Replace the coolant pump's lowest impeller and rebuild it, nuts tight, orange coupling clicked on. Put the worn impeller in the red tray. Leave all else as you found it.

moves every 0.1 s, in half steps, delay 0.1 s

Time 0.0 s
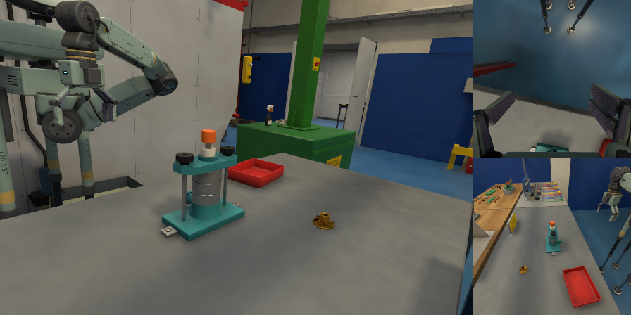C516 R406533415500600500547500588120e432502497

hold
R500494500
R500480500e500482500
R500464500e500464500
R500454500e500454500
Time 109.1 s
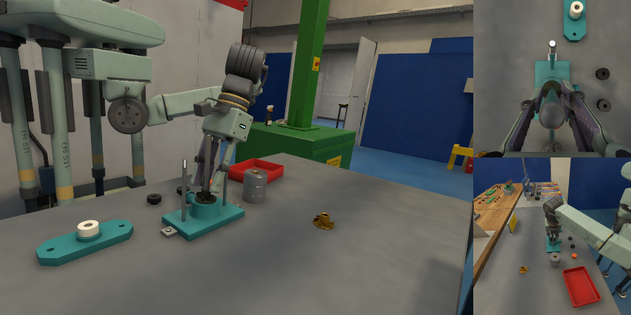C516 R490551371477594475427500568032e504510475

hold
R500498500500500500468
hold
hold
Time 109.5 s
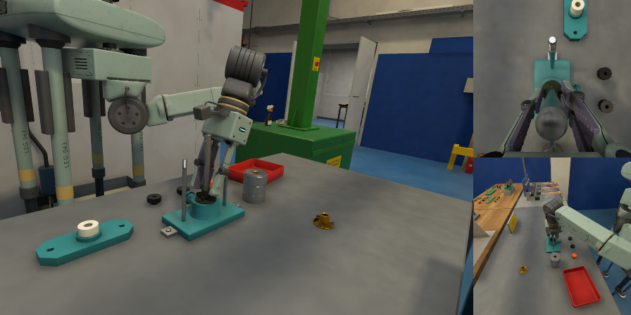C516 R490551371477594475427500568031e504510475

hold
hold
hold
hold
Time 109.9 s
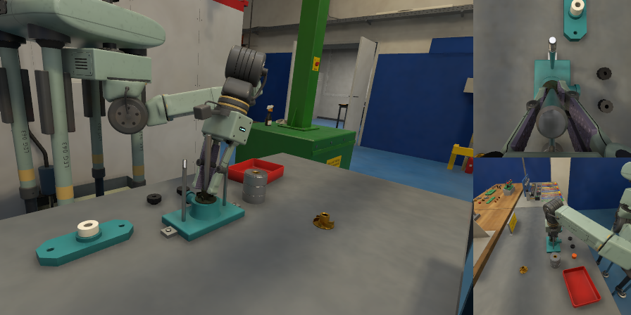C516 R490551371477594475427500568019e504510475

hold
hold
hold
R500490500
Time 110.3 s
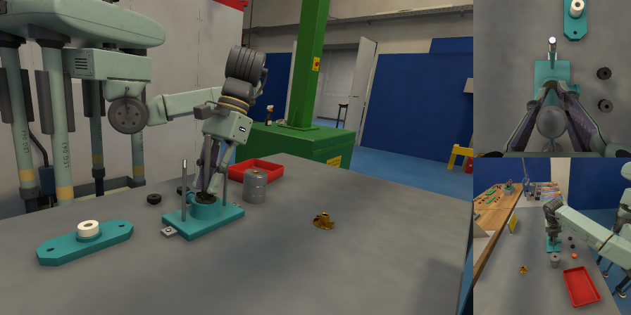C516 R490551371477594475427500568018e504510475

R500478500
R500458500
R499440502
R499428502
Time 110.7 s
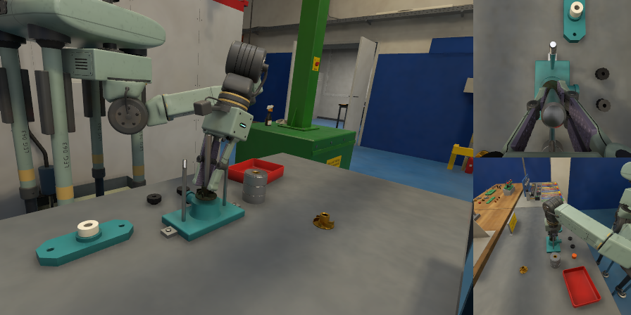C516 R490548371477594475427500568018e504509474

R499418502
R499414502
R499418502
R499424502
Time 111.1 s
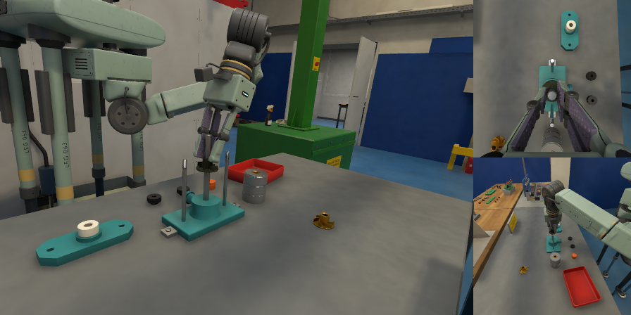C516 R490533371477594475427500568018e502502472

R501424503
R501430503
R501438504
R505450515
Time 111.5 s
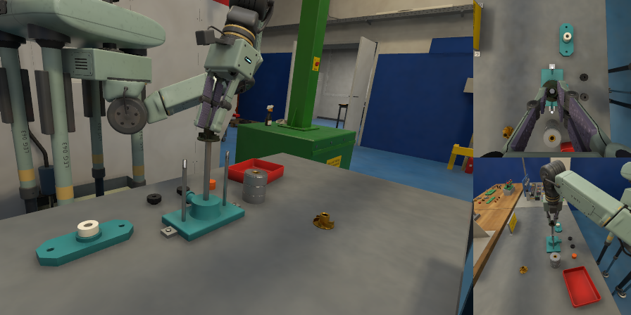C516 R490518371477594475427500568018e500495470

R510466525
R518488543
R527498561
R534500581e486516563
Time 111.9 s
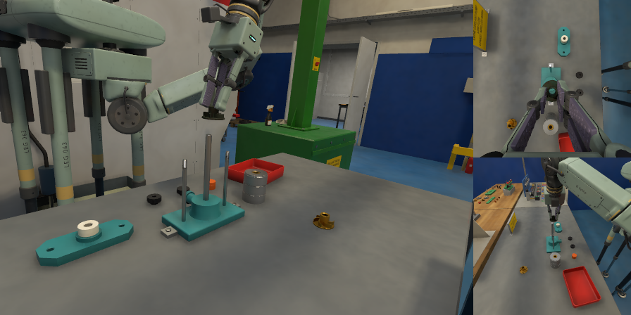C516 R492510376477594475427501568018e499493472

R539500591
R543500599
R545502604
R544506601e466510569
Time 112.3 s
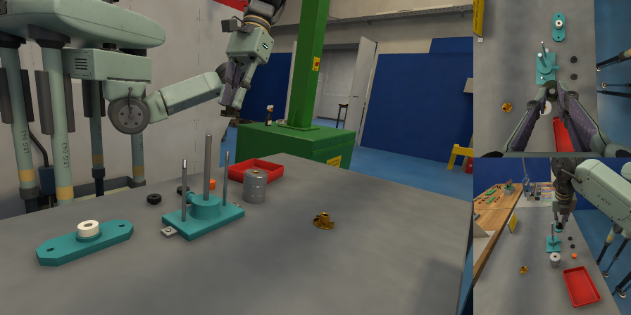C516 R502511397477594474427501568018e495500490

R542510600e458500570
R541518598e452496568
R542532596e451502563
R539546591e451504559
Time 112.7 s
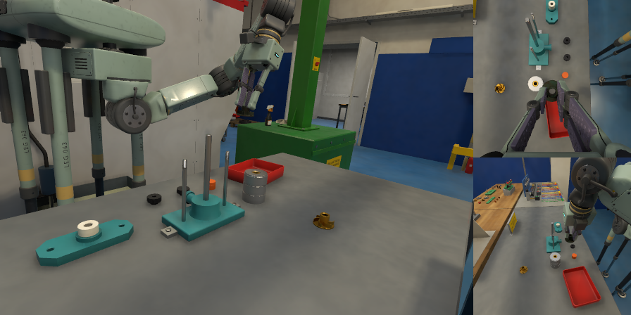C516 R510513416477594474427501568018e487500501

R534558581e457514553
R530574570e459512547
R526586558e464516540
R520596544e472528535
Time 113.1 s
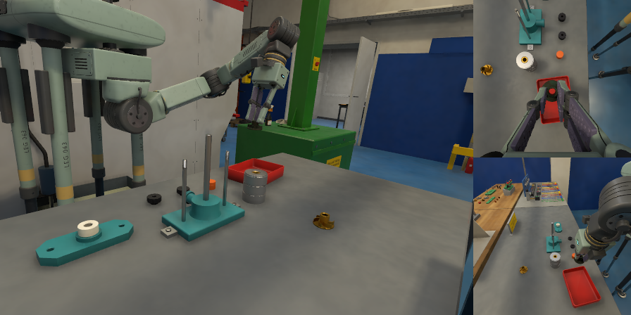C516 R517525434477594474427500568018e478502513

R514602531e485548529
R510600521
R506596513
R502578505
